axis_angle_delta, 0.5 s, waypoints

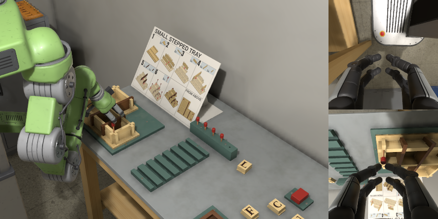R 361 -12 948, 46 6 -88, -8 100 2, 6, tips 19 -10 147, 18 12 147, -18 13 146, -18 -10 147. L 134 194 631, 0 0 -100, -100 0 0, 9, tips 18 13 147, 18 -12 146, -18 -12 147, -18 13 146. Base. Camera -231 -1192 1980, 45 65 -61, 82 -57 0

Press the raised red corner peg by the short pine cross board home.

right position: 0.1 0.2 -0.8; gripper: 0.0; thumb: 0.0 0.6 0.0; index: 0.0 -0.8 0.0; middle: 0.0 -0.7 0.0; ring: 0.0 0.6 -0.1
left position: 0.0 0.0 0.0; rotation: -0.99 -0.12 0.12 0.4; gripper: 1.0; thumb: 0.0 0.0 0.0; index: 0.0 0.0 0.0; middle: 0.0 0.0 0.0; ring: 0.0 0.0 0.1
base: 0.0 -0.1 0.0
